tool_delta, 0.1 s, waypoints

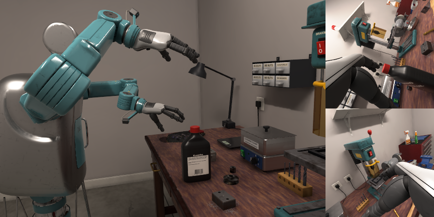R 54 -31 729, 65 54 53, 62 2 -78, 96, tips 15 -12 123, 21 106 124, 4 106 125. L 23 232 999, 63 76 15, -69 47 55, 96, tips 15 12 123, 21 -106 124, 4 -106 125. Camera 462, -1 16 99, 100 6 0

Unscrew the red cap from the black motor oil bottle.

R500500500500500500500 L557498524518464564500i500500500m500500500
